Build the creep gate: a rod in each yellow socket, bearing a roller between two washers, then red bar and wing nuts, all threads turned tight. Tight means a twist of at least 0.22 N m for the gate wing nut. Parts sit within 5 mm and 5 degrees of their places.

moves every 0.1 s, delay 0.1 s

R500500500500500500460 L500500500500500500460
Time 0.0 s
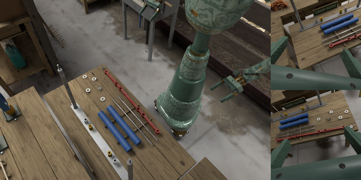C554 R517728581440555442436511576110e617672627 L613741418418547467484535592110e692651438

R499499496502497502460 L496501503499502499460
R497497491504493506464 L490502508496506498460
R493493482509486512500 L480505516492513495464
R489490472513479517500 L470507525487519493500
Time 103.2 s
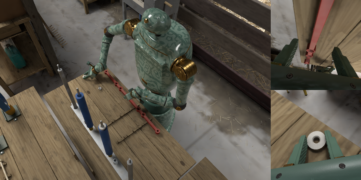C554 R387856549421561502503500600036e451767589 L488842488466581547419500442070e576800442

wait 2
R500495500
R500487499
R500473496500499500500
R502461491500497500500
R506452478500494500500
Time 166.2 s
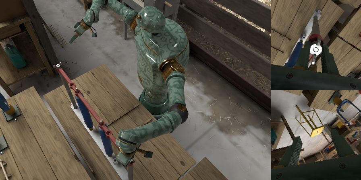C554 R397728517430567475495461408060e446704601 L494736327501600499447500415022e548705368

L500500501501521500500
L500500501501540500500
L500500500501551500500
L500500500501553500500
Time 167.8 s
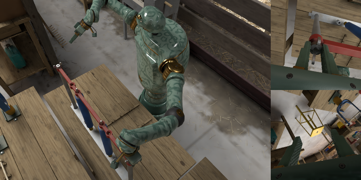C554 R397728518430567475495460408060e446704601 L495736327500600500437500578022e545712367

hold
hold
L500498500
L500492500
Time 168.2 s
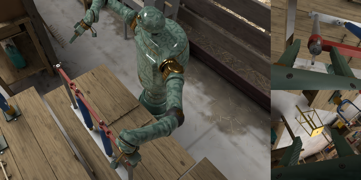C554 R397728518430567475495460408060e446704601 L494736327500600500437500578061e545712367

L499487501
L495489507500499500500e499489503
L491495510e501492503
L486499505e492492503
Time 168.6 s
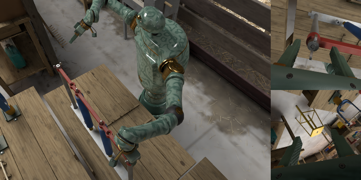C554 R397728518430567475495460408060e446704601 L493733328500600500437500578061e544709368

L483500498e484492505
L482500499e484493506
L483500504e486494504
L487499510e496496503
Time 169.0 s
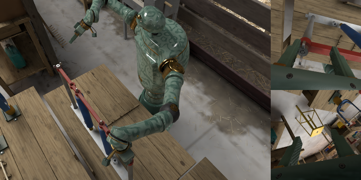C554 R397728517430567475495461408060e446704601 L486733329500600500437500577061e539706369

L492499514
L498499517
L504499519
L512500518
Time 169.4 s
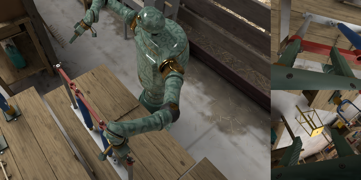C554 R396728517430567475495461408060e446704601 L483733334501600500437500578061e539705370

L517500514
L519500508500500500500
L519499502e520499499
L518499496
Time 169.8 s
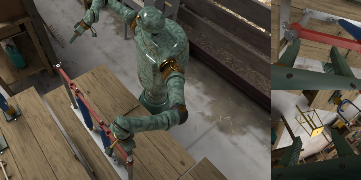C554 R396728518430567475495460408060e446704601 L490733339500600499437501578061e549706368

L514499490
L508501485
L502501482
L495500482
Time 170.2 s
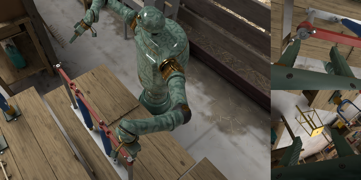C554 R397728518430567475495460408060e446704601 L494733335500600500437500578061e552706368

L489500483
L483500488
L481500493
L481500500
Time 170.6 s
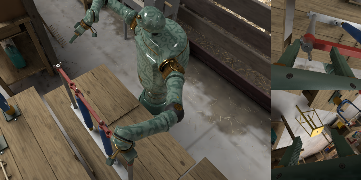C554 R397728517430567475495461408060e446704601 L489733328500600500437500577061e544705369

L484500506
L489499512
L494499517
L500499519
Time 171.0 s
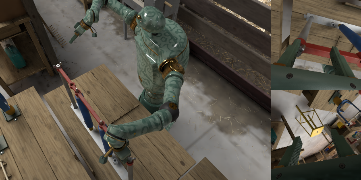C554 R397728517430567475495461408060e446704601 L484733331501600500437501578061e538704370

L507499519
L514500516
L518500512
L520499505
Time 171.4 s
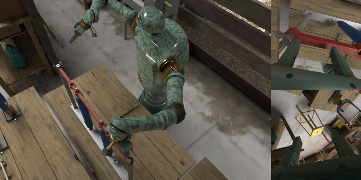C554 R396728517430567475495461408060e446704601 L487733338500600499437501578061e545705369

L519499499
L516500493
L512500488
L506500483
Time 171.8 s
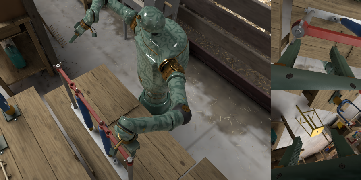C554 R396728518430567475495460408060e446704601 L493733337500600500437500578060e552706368

L500500481
L492501482
L486500485
L482500490
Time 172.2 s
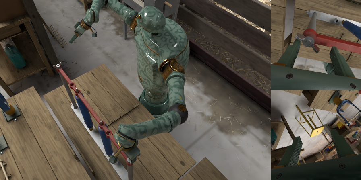C554 R397728518430567475495460408060e446704601 L492734330500600500437500577061e548706368

L481500495
L487500499
hold
hold
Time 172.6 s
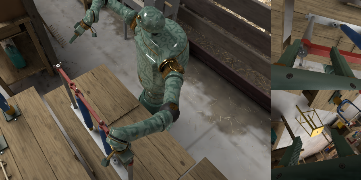C554 R396728517430567475495461408060e446704601 L486734328501600500437500578061e539705370

hold
hold
hold
L501499500
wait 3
L495500504
